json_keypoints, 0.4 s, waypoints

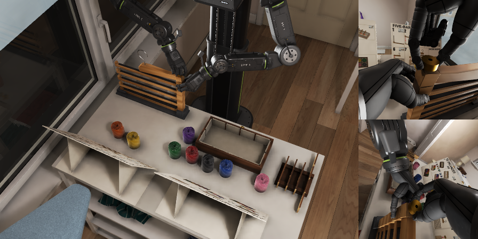R 416 -19 277, 0 1 -100, 50 87 1, 6, tips 3 26 105, 24 52 105, 5 38 59, -9 35 52, -18 34 47. L 418 -17 209, 0 -77 -64, -100 0 0, 23, tips 13 -19 105, 20 -54 106, 5 -55 105, -9 -36 47, -18 -35 43. Base. Camera 1435 551 1463, -53 -30 -79, -46 89 -4
{"right": {"points": [415.6, -20.8, 396.9, 409.2, -30.5, 276.7, 422.2, -7.9, 277.0], "thumb": [3.3, 26.3, 105.1], "index": [24.0, 52.2, 105.2], "middle": [5.2, 37.9, 58.6], "ring": [-8.7, 35.2, 52.4], "little": [-18.3, 33.8, 47.1]}, "left": {"points": [418.0, 74.6, 286.2, 396.4, -17.3, 209.2, 439.3, -17.2, 209.0], "thumb": [13.0, -18.9, 104.5], "index": [20.3, -54.1, 105.7], "middle": [5.4, -54.8, 105.1], "ring": [-8.7, -36.1, 46.9], "little": [-18.4, -35.4, 42.6]}, "base": [0.0, 0.0, 0.000]}

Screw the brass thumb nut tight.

{"right": {"points": [415.4, -20.8, 396.4, 408.3, -31.7, 276.3, 422.6, -6.7, 276.6], "thumb": [-2.6, 23.8, 104.9], "index": [26.9, 56.4, 105.0], "middle": [5.2, 37.9, 58.3], "ring": [-8.8, 35.2, 52.1], "little": [-17.7, 33.8, 46.2]}, "left": {"points": [418.2, 74.5, 286.5, 403.9, -17.3, 209.3, 432.3, -17.3, 209.2], "thumb": [15.0, -37.9, 98.5], "index": [18.5, -42.5, 101.9], "middle": [5.4, -48.8, 103.1], "ring": [-9.0, -35.5, 46.6], "little": [-18.0, -35.4, 42.5]}, "base": [-0.2, -0.2, 0.000]}
